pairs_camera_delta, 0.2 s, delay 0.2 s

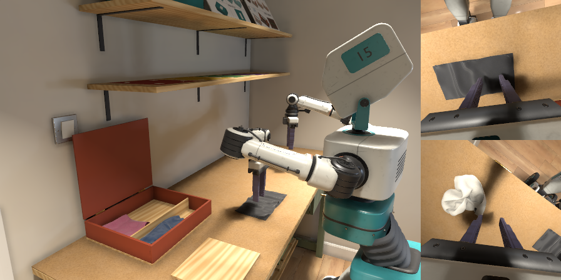R 438 32 1665, 1 97 24, -8 24 -97, 49. L 202 234 1264, 1 97 24, -53 21 -82, 49. Base. Camera 596, -1 -97 -25

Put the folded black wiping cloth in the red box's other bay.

R: position x=+0 y=+0 z=+0 | L: position x=-20 y=+9 z=-33 rotation rx=+0.4 ry=+0.1 rz=-0.4 | base forward=+0 left=+0 turn_left=+0.0
